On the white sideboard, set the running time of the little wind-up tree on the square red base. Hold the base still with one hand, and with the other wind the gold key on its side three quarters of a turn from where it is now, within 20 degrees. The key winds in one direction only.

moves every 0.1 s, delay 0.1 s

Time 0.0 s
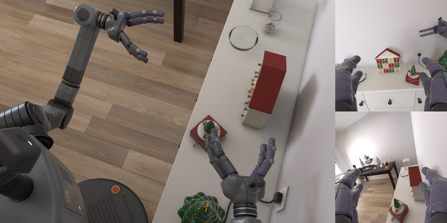C565 R545722326505507600596526494151t522413676i522587676m478587676r478413676e487779194 L479744439594507467466511407151t522588676i522412676m478412676r478588676e377808390

hold
Rt500509504i500496502m500496502r500504502
Rt500544512i500478508m500478508r500522508
Rt500582508i500451512m500451512r500549512
Rt500606487i500440509m500440509r500560509
Rt500590471i500446503m500446503r500554503
Rt500551476
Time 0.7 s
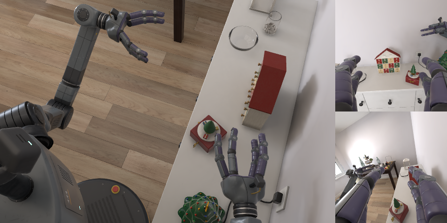C565 R545722326505507600596527494034t522493685i522547688m478547688r478453688e487779194 L479744439594507467466511407151t522588676i522412676m478412676r478588676e377808390

Rt500524484i500490500m500492500r500508500
Rt498520485i500488500m500498499r500502499
R500500500t494506494i500473488m500493490r500507490
Rt485487501i500468467m500487469r500513469
Rt481473504i500473448m500496450r500504450
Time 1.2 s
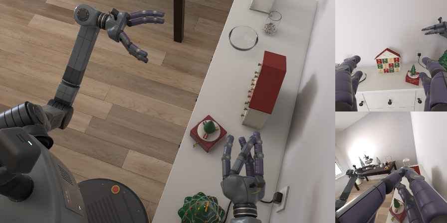C565 R545722326505507600596526494000t520527673i522538689m478514685r478486685e487779194 L479744439594507467466511407151t522588676i522412676m478412676r478588676e377808390

Rt485474503i500483449m500504457r500496457
Rt495488500i500497467m500506471r500494471
Rt497494499i500505493m500503491r500497491
Rt498497500i500501496m500503496r500497496
Rm500501497r500499497 Lt500499500i500501500m500501500r500499500
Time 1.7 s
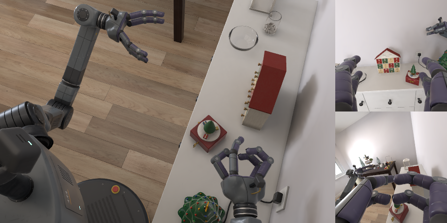C565 R545722326505507600596526494000t502502675i522515633m478512632r478488632e487779194 L479744439594507467466511407151t522588676i522412676m478412676r478588676e377808390

R498503502498501500500t500501500 L502502498501501501500t500496501i500505502m500505502r500495502
R495509505496502499500 L506506495501502503500t500487504i500520506m500520506r500480506
R492516509493503498500 L511511492502504506500t500495502i500509503m500509503r500491503
R489523512490504498500t500500501 L514517488503505508500t500488503i500520504m500520504r500480504
R487527514488505498500i500499499 L516521486504505509500t500502499i500497499m500497499r500503499
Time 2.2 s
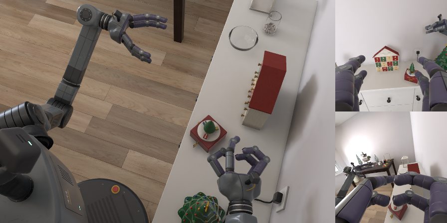C565 R543726329508513599596525489000t500500675i522514631m478513629r478487629e487776191 L481747437592512464462511408134t522578679i522425680m478425680r478575680e376806392

R485530514487505497500 L518524483504506509500t500493501i500509501m500509501r500491501
R484532514487506496500 L519525481504507509500t500510496i500484495m500484495r500516495
R484534514487506497500 L519526481504506509500
R484534512487506497500 L518527480503505508500t500509497e503498503
R483534511487506496500 L517528479503505508500e505499501
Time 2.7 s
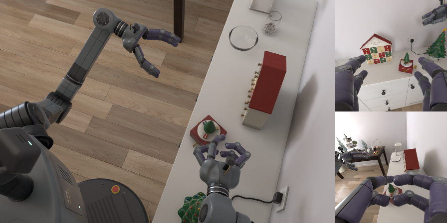C565 R535744337519535592596515474000t500500676i522514630m478513629r478487629e490766186 L491762427584531455450510414142t522582677i522421678m478421678r478579678e375804396

R482535510488506496500 L517527479504506507500
R482536510488506496500 L517527479504506507500
R483538510488506496500 L517528479503505508500
R483538509488506496500 L516528478503505507500
R483539507489506496500 L516529478503505507500e507500501
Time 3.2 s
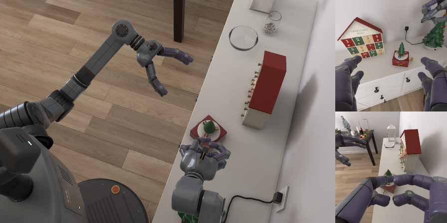C565 R526765343533552579592500462000t500500676i522514630m478513629r478487629e494766191 L501778414573545449440507421150t522585676i522415676m478415676r478585676e377803397

R483540506490507496500 L516528478503505507500e510500500
R483541506491506496500 L516528478504505506500e510500501
R484542505491506496500 L516529478504505506500e510499501
R485542504492505496500 L516528478503505507500e511499501
R487540504494505496500 L515526479503504506500e512499501
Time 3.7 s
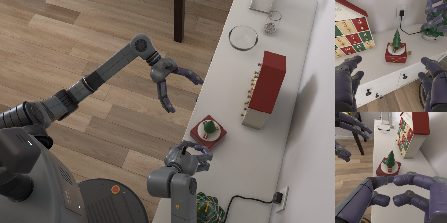C565 R517789346546562563587485452000t500500676i522514630m478513629r478487629e495774201 L510795402561557445431504428150t522585676i522415676m478415676r478585676e382802398

R489536503495504497500 L512523481503504505500e511500500
R491530502495503497500 L510519484503503505500e510500499
R493523501496503498500 L508515488502502504500
R495518500498502499500 L505511491501502503500
R497511500499501499500 L503506495501501501500
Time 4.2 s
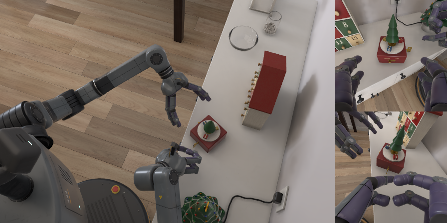C565 R512807347554565554582475448000t500500676i522514630m478513629r478487629e493782207 L516807392551566444426500433150t522585676i522415676m478415676r478585676e388802398

hold
L500500500
hold
Lt500499500
L502503497t500490500i500509500m500509500r500491500
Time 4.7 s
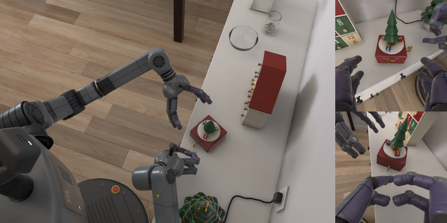C565 R512810347555565553581474447000t500500676i522514630m478513629r478487629e492784208 L517809391550567445425500433150t522585676i522415676m478415676r478585676e389802398

L506508493t500487500i500511500m500511500r500489500
L510512490i500511500m500511500r500489500
L512514488t500501501i500503501m500503501r500497501
L511514489t500492503i500518503m500518503r500482503
L509513490t500501499i500503499m500503499r500497499
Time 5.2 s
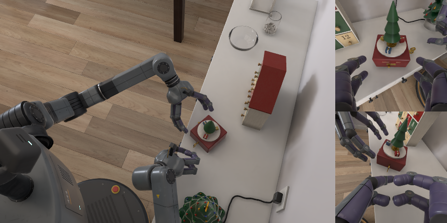C565 R512810347555565553581474447000t500500676i522514630m478513629r478487629e492784208 L521815386549567444425500434128t522574677i522427677m478427677r478573677e391803396

L507510492500500500500t500492498i500507498m500507498r500493498
L505507493t500494498i500505498m500505498r500495498
L503504496t500490500i500508499m500508499r500492499e503503495
L501502499t500491500i500500499m500505500r500495500
Lt500497500i500509500m500508500r500492500
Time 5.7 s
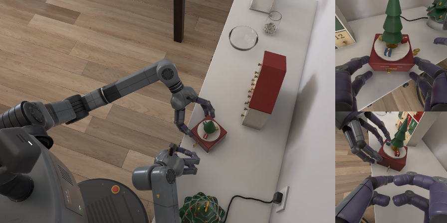C565 R512810347555565553581474447000t500500676i522514630m478513629r478487629e492784208 L524819383549567444425500434107t522564676i522438676m478441676r478559676e393804393

Lt500485501i500527500m500523499r500477499
Lt500474499i500544495m500539494r500461494
Lt500471498i500546493m500536493r500464493
Lt500478499i500534497m500512498r500489498
R501501504 Lt500486500i500523499m500487504r500513504
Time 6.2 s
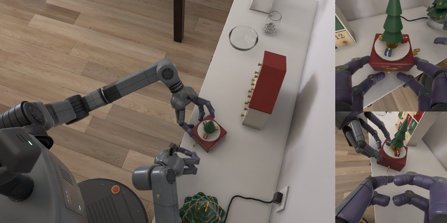C565 R512810347555565553581474447000t500500676i522514630m478513629r478487629e492784208 L524819383549567444425500434103t522563676i522440676m478479671r478521671e393805393

R503502511 Lt500493501i500514501m500474506r500526506
R504504519 Lt500496501i500510501m500475504r500524504
R505506524 Lt500498500i500508500m500482501r500518501
R504508524e510499524 Lt500499500i500506500m500488500r500512500
R503509520e515490520 Lt500500501i500504500m500492499r500508499
